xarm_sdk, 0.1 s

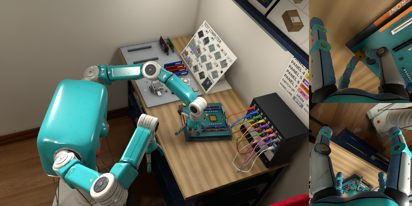R 367 -176 242, 0 -1 -100, -24 97 -1, 126, tips 0 -73 123, 72 0 123, 0 72 123, -72 0 123. L 598 112 57, -1 1 -100, -27 96 1, 14, tips 0 14 122, 85 0 118, 0 -14 122, -80 0 120. Base. Camera 381 -867 1326, 0 68 -73, 100 5 5
right.set_servo_cartesian([367.3, -176.4, 241.5, -179.7, 0.0, -166.3])
right.set_gripper_position(850)
right.move_thumb(0.0, -72.6, 123.2)
right.move_index(72.4, 0.0, 123.3)
right.move_middle(0.0, 72.4, 123.3)
right.move_ring(-72.4, 0.0, 123.3)
left.set_servo_cartesian([597.8, 111.8, 57.5, 179.6, -0.2, -164.3])
left.set_gripper_position(97)
left.move_thumb(0.0, 13.6, 122.3)
left.move_index(84.9, 0.0, 117.6)
left.move_middle(0.0, -14.1, 122.3)
left.move_ring(-79.6, 0.0, 120.5)
base.move(0.0, 0.0, 0.0)

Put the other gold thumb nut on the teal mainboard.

right.set_servo_cartesian([367.2, -176.5, 241.5, -179.7, 0.0, -166.3])
right.move_ring(-72.3, 0.0, 123.3)
left.set_servo_cartesian([598.4, 111.9, 50.2, 179.6, -0.2, -164.3])
left.set_gripper_position(1)
left.move_thumb(0.0, -2.2, 112.1)
left.move_index(84.9, 0.0, 117.7)
left.move_middle(0.0, 9.1, 106.9)
left.move_ring(-79.5, 0.0, 120.5)
